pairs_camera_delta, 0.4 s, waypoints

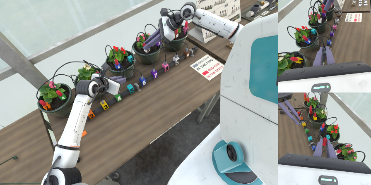R 37 -251 813, -66 36 66, -3 -89 45, 17. L -88 -67 783, 38 -21 90, 88 39 -28, 13. Base. Camera 813, -12 -55 -83

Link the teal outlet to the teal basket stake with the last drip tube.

R: position x=-82 y=-10 z=+46 rotation rx=-2.4 ry=-9.2 rz=+14.6 grip=-17 | L: position x=+18 y=-6 z=+89 rotation rx=+12.5 ry=+4.3 rz=-10.8 grip=-13 | base forward=+0 left=+0 turn_left=+0.0
